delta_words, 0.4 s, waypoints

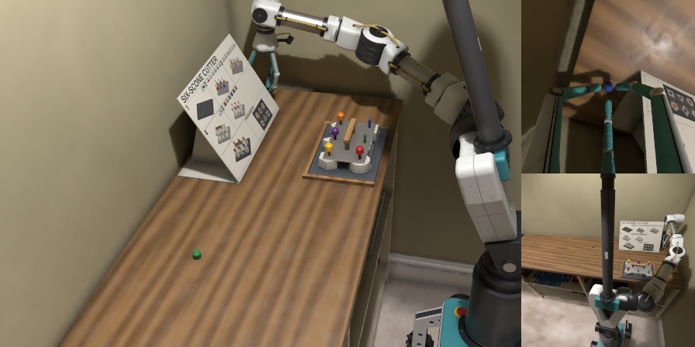R -61 1026 1889, -8 100 -4, -38 -7 -92, 33, tips 0 -22 200, 20 11 200, -20 11 200. Base. Camera 1074, -4 59 81, 100 7 0

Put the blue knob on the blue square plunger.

R left 2 down 34 near 4 tipaway 0 close 1t500500500i500500500m500500500 B500500500
